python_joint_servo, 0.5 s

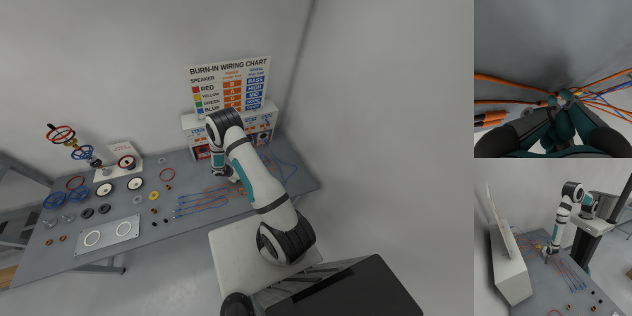R joints -13 60 108 -65 43 163, 502 -57 3, 1 -63 -78, 2 -78 63, 35, tips 0 37 63, -16 13 79, 12 16 146, -12 16 146, 13 2 77. Torso joints 780. Base. Camera 13 163 918, 57 -20 -80, -33 -94 0
arm.servo_j([-0.225, 1.054, 1.880, -1.140, 0.743, 2.840])
arm.gripper.move(0.035)
arm.move_thumb(0.000, 0.037, 0.063)
arm.move_index(-0.016, 0.013, 0.079)
arm.move_middle(0.012, 0.016, 0.146)
arm.move_ring(-0.012, 0.016, 0.146)
arm.move_little(0.013, 0.002, 0.077)
torso.move(0.780)
base.move(0.000, 0.000, 0.000)

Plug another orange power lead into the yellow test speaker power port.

arm.servo_j([-0.225, 1.055, 1.878, -1.139, 0.743, 2.839])
arm.gripper.move(0.013)
arm.move_thumb(0.000, 0.034, 0.089)
arm.move_index(0.006, -0.002, 0.024)
arm.move_middle(0.000, 0.002, 0.135)
arm.move_ring(0.004, 0.001, 0.133)
arm.move_little(-0.005, 0.005, 0.020)
